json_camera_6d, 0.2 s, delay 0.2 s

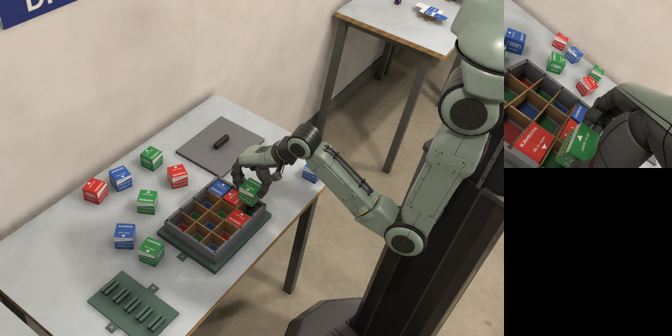R -3 54 1495, -9 72 69, -81 -45 37, 45, tips 20 22 149, 31 87 150, 8 87 150, -13 50 68. Base. Camera 1189, 9 -72 -69
{"arm": {"position": [-0.003, 0.054, 1.495], "rotation": [-0.577, 0.527, -0.625, -0.812, -0.454, 0.367], "gripper": 0.045, "thumb": [0.020, 0.022, 0.149], "index": [0.031, 0.087, 0.150], "middle": [0.008, 0.087, 0.150], "ring": [-0.013, 0.050, 0.068]}, "base": [0.000, 0.000, 0.000]}

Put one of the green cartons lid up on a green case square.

{"arm": {"position": [-0.005, 0.062, 1.491], "rotation": [-0.584, 0.519, -0.624, -0.807, -0.458, 0.374], "gripper": 0.030, "thumb": [0.021, 0.033, 0.148], "index": [0.031, 0.081, 0.149], "middle": [0.008, 0.082, 0.149], "ring": [-0.014, 0.052, 0.067]}, "base": [0.000, 0.000, 0.000]}
